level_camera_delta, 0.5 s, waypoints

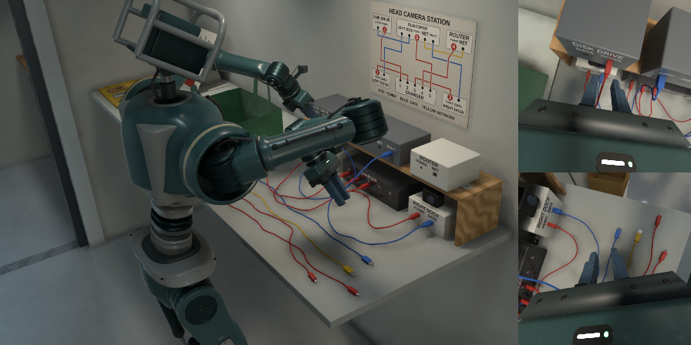R 154 778 1301, 49 82 -28, -49 0 -87, 24. L 109 715 1734, 49 82 31, 54 0 -84, 24. Base. Camera 933, -4 46 88, 100 9 0

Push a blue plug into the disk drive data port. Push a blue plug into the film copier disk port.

R524520450500522500500 L383505458500438500500 B500500500
